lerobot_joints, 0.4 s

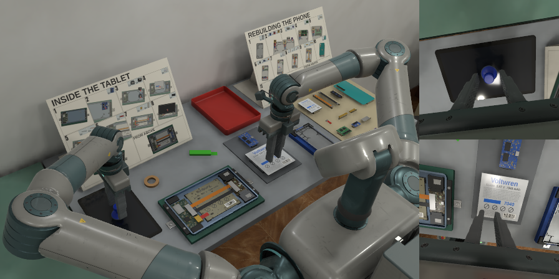R joints 116 46 -106 129 -74 82 -102, 461 -206 70, 0 0 -100, 1 -100 0, 24. L joints 120 46 -124 107 -73 74 -38, 582 294 34, 0 1 -100, 100 0 0, 50. Torso joints 502. Camera -208 574 1022, 59 -46 -66, -59 -81 3
{"right_j1.pos": 116.1, "right_j2.pos": 46.3, "right_j3.pos": -105.8, "right_j4.pos": 128.5, "right_j5.pos": -74.0, "right_j6.pos": 81.8, "right_j7.pos": -101.8, "right_grip.pos": 19, "left_j1.pos": 119.9, "left_j2.pos": 46.2, "left_j3.pos": -123.8, "left_j4.pos": 106.6, "left_j5.pos": -73.4, "left_j6.pos": 74.3, "left_j7.pos": -37.9, "left_grip.pos": 39, "t1.pos": 501.5}

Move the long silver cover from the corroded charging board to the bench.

{"right_j1.pos": 115.3, "right_j2.pos": 41.1, "right_j3.pos": -105.3, "right_j4.pos": 127.7, "right_j5.pos": -74.0, "right_j6.pos": 80.1, "right_j7.pos": -97.7, "right_grip.pos": 19, "left_j1.pos": 122.5, "left_j2.pos": 46.5, "left_j3.pos": -124.2, "left_j4.pos": 105.8, "left_j5.pos": -71.2, "left_j6.pos": 76.0, "left_j7.pos": -39.6, "left_grip.pos": 39, "t1.pos": 500.8}
